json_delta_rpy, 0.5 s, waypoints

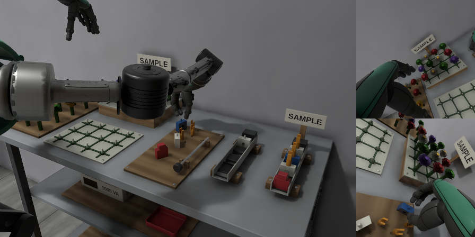R 613 -335 73, 0 -1 -100, 40 91 -1, 21, tips 15 29 124, 23 65 125, 7 65 125, -10 40 66, -22 39 59. L 495 -54 335, 0 0 -100, -100 0 0, 96, tips 15 12 123, 21 -106 124, 4 -106 125, -13 -107 122, -28 -104 102. Base. Camera -249 -764 514, 80 41 -43, 46 -89 -1

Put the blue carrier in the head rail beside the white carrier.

{"right": {"position": {"x": 0.2, "y": 6.0, "z": -0.7}, "rotation": {"roll": -0.2, "pitch": 0.4, "yaw": 1.9}, "thumb": {"thumb_x": -0.1, "thumb_y": 0.1, "thumb_z": 0.0}, "index": {"index_x": -0.2, "index_y": -0.1, "index_z": 0.0}, "ring": {"ring_x": 0.0, "ring_y": 0.0, "ring_z": 0.2}, "little": {"little_x": 0.2, "little_y": 0.0, "little_z": 0.0}}, "left": {"position": {"x": -0.4, "y": -0.4, "z": 0.4}}, "base": {"forward": 0.0, "left": 0.2, "turn_left": 0.0}}
